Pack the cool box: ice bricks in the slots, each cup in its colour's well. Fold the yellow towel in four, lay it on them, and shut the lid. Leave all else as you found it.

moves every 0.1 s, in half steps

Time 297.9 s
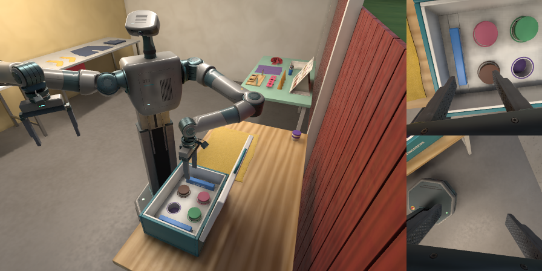C535 R356633428500600500411500455128e286579474 L486701452500600499463499407073e561626492

L616504584502492499503
L616504584502490499500
L616504584502490499500e584490619
L618504583500490500500e580482628
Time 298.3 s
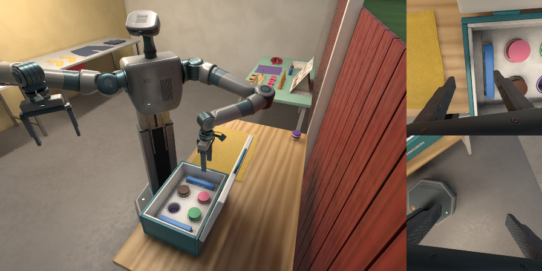C535 R356632428500600500411500455128e286579474 L506702466500600499468499405076e577625511

L618504583500492500500
L618504583500492500500
L616506584502490499500
L616506584502490499500
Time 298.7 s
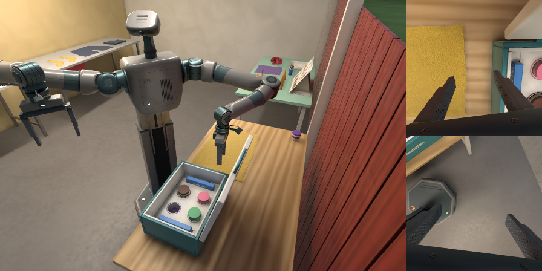C535 R356632429500600500411500455128e286579474 L525703479500600499473499404076e589623535

L616504584502490499503
L616504584500490500500
L616504584500490500500
L618504583502492499500e511474641
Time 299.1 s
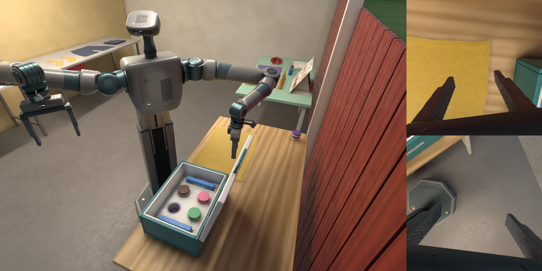C535 R356632429500600500411500455128e286579474 L545704493500600499479499402079e594621561

Re501492502 L618504583501492497500
L615504582501492497500
L615504582499490498500
L616504584500490500500
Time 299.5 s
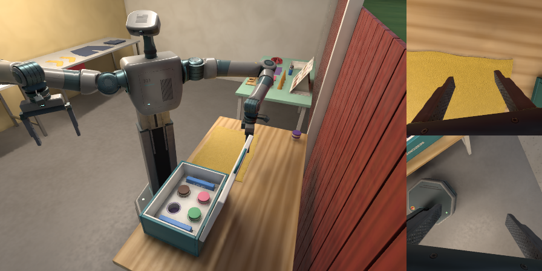C535 R356632429500600500411500455128e286578475 L564705507500600500483500401079e593616584

L618504583500490500503
L616504584500490500500
L615504582502490499500
L615504582501490497500
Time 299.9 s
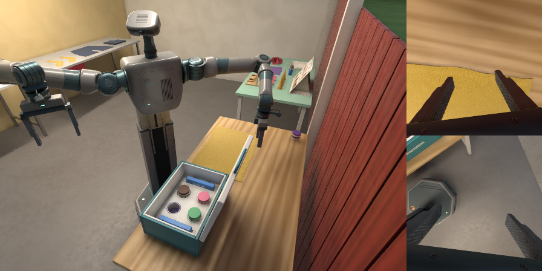C535 R356632429500600500411500455128e286578475 L584706520500600500489499401082e589614602

L615504582501490497500
L616504584499490498500
L615504582499492498500
L616504584500492500500
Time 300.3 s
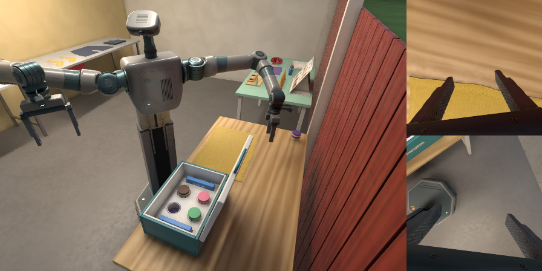C535 R356632429500600500411500455128e286578475 L604707534500600500495500400082e585612613

L615502582499492498503
L617502581501490497500
L615502582501490497500
L615504582502490499500
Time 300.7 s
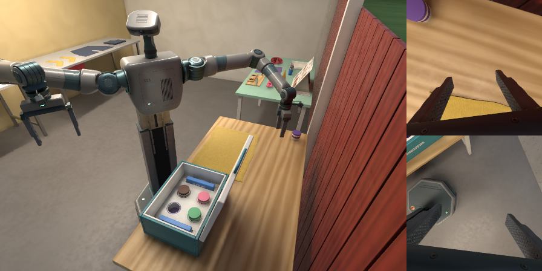C535 R356632429500600500411500455128e286578475 L624708548500600500500500400085e583611617

L615504582500490500500
L615504582499490498500
L615504582501490497500
L615504582501492497500
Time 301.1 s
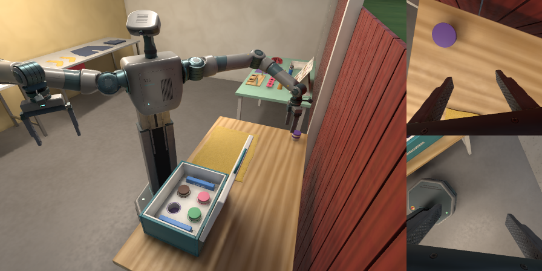C535 R357632429500600500411500455128e286578475 L643709562499600499505499400085e584611615

L609514578501492497503
L602532573501492497500
L581550556
L548564535501496497500e523532438
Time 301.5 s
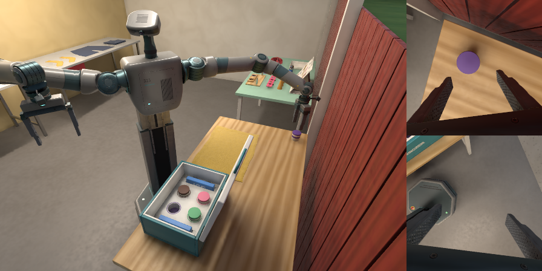C535 R357632429500600500411500455128e286578475 L659712573499600499510499400088e588615605

L520556515e514520455
L504534503
hold
L496500502
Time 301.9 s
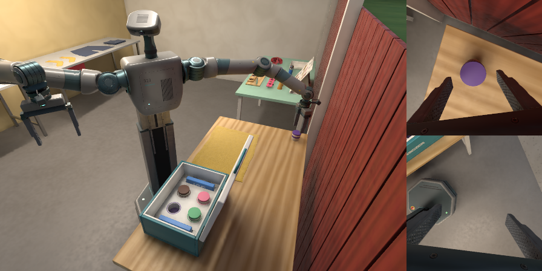C535 R357632429500600500411500455128e286578475 L664721576500600499511499401088e590618600

hold
hold
hold
hold
L497496499
